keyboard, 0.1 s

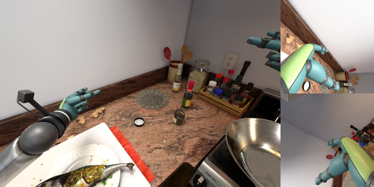R 295 62 324, -56 -17 81, 82 4 57, 96, tips 15 -12 123, 24 105 124, 6 106 125, -10 40 67, -21 39 60. L -193 270 409, 66 -8 75, 68 -37 -64, 96, tips 15 12 123, 24 -105 124, 6 -106 125, -10 -39 70, -21 -39 61. Camera 1470, 0 56 83, 100 0 0

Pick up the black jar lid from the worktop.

L> d1 f2 w1 e1 thumb 0 -6 1 index 0 3 1 middle 0 3 0
